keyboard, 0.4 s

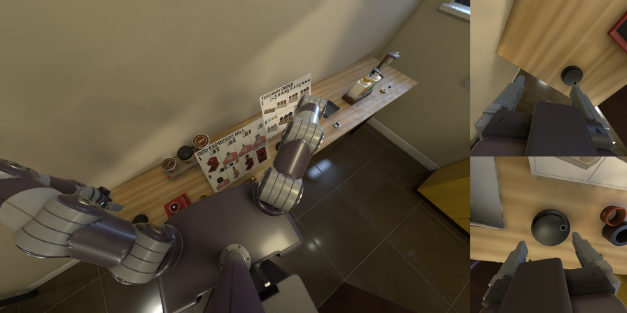R 328 856 538, -2 100 -2, 63 2 78, 92. L -586 767 146, 0 100 1, 84 1 -54, 94. Base. Camera 932, 0 89 45, 100 0 0

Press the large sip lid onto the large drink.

R> d1 f20 w1 e1
